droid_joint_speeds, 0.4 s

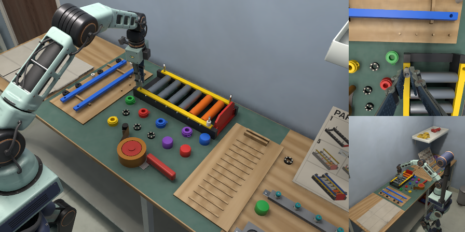R joints 4 51 20 70 -18 60 91, 648 81 108, 2 1 -100, 96 28 2, 16. Torso joints 370. Base. Camera -100 -663 924, 57 42 -70, 61 -79 2

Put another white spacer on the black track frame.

[-0.03, 0.09, -0.03, -0.05, -0.01, -0.01, 0.00, 1.00, 0.000, 0.000, 0.000, 0.000]
